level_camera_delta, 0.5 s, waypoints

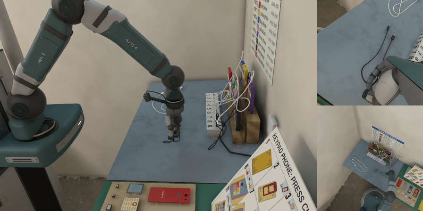R -10 531 726, -12 80 -59, 15 60 78, 0, tips 18 37 106, 20 49 107, 6 45 63. Base. Camera 606, -5 46 89, 99 11 0

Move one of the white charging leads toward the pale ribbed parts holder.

R499557476500506500501t501506498i501494496m500500501 B500500500
